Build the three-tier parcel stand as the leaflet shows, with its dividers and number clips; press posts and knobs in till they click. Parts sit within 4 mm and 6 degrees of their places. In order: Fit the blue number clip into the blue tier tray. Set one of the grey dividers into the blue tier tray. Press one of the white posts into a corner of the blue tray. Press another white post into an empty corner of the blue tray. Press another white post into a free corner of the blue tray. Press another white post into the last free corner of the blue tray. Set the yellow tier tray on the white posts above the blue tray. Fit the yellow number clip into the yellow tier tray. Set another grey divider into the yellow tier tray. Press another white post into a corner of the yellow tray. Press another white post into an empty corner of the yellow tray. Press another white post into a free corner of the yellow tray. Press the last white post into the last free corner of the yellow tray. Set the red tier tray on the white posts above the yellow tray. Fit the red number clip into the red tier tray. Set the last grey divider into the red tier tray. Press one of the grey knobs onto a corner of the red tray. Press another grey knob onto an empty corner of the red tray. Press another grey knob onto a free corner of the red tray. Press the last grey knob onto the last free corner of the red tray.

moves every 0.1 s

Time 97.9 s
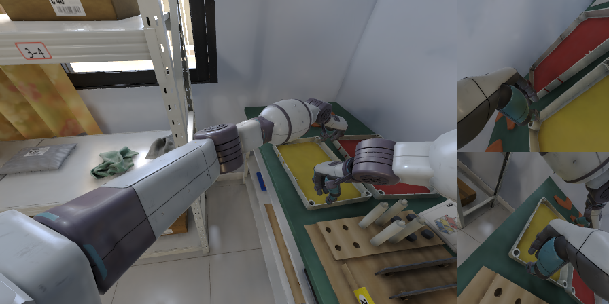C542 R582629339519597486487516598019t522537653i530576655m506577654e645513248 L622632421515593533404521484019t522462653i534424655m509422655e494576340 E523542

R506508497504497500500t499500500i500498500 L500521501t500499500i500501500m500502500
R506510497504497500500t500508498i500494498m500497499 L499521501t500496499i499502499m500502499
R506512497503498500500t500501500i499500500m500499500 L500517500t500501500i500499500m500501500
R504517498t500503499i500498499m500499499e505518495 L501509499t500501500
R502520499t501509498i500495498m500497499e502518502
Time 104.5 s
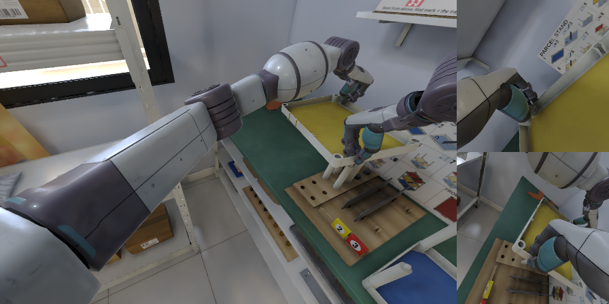C542 R585581338519598493483510598000t522549653i531566655m506567654e648491232 L622582421514593533404521483000t522452652i533435654m509433654e490553348 E523542

B466538440
B469534445
B473530452
B477524461
B483518470
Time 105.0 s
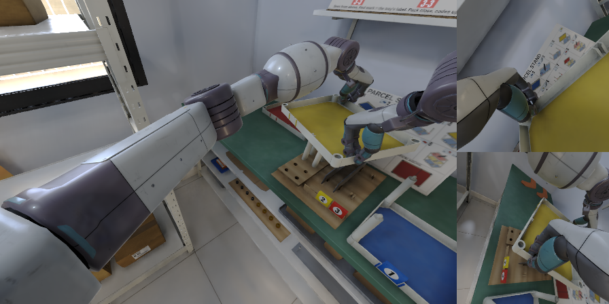C542 R585581338520598493483510598000t522549653i531566655m506567654e647491230 L622582421514593534404521483000t522452652i533435654m509433654e491553348 E523542

B489512480
B495505490
B497498493
B496489488
B492482478
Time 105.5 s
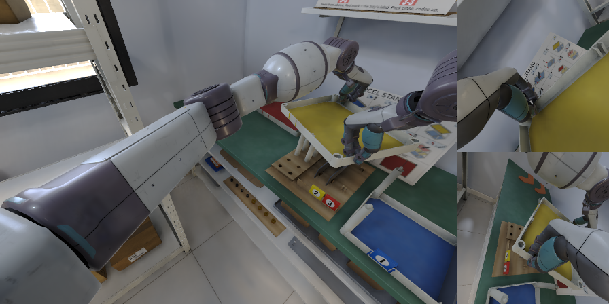C543 R585582338520598492483511598000t522549653i531566655m506567654e646491228 L622583421515593533404521483000t522452652i533435654m509434654e490553346 E523542

B489475468
B486469460
B484466456
B483465455
B484467457
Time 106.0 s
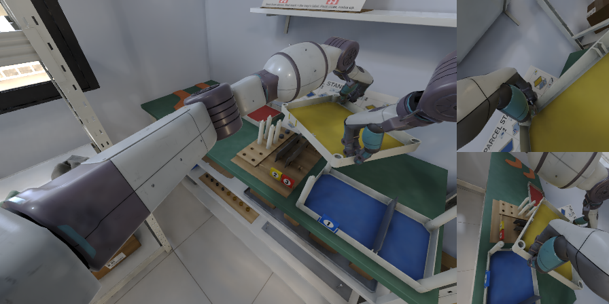C542 R585582338519598493483510598000t522549653i531566655m506567654e644491231 L622582421514593533404521483000t522452652i533435654m509433654e487553348 E523542

B486470461
B489475467
B492481476
B496489486
hold
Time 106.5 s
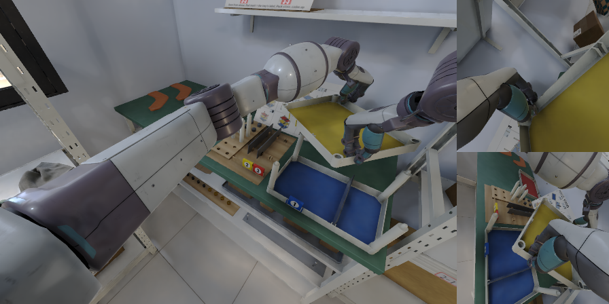C542 R585581338519598493483510598000t522549653i531566655m506567654e645492229 L622582421514593534404521483000t522452652i533435654m509433654e489553348 E523542

hold
hold
hold
hold
hold
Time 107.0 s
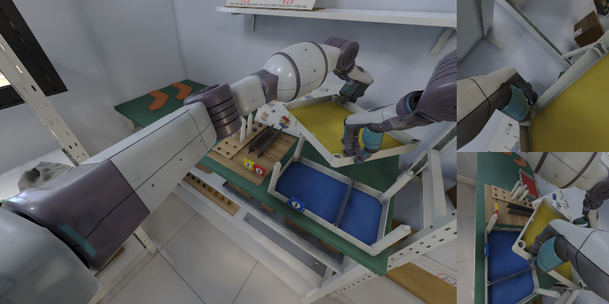C543 R585581338520598493483510598000t522549653i531566655m506567654e646491227 L622582421515593533404521483000t522452652i533435654m509433654e491553347 E523542

hold
hold
hold
hold
R504500494500497500500 L497500497500497500500
